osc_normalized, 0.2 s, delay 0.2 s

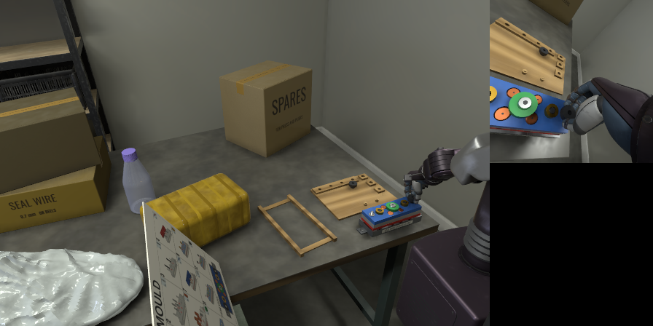R 479 -213 75, 0 0 -100, 97 -25 0, 18, tips 7 21 104, 20 51 105, 4 52 105, -8 36 47, -18 35 43. Base. Camera -256 405 741, 84 -14 -52, -20 -98 -7

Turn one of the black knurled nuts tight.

[0.000, 0.003, 0.000, 0.000, 0.000, 0.000, 0.36, -0.012, -0.049, 0.003, 0.002, 0.035, 0.004, -0.003, 0.037, 0.004, 0.000, 0.000, 0.000, 0.000, 0.000, 0.000, 0.000, 0.001, 0.001]
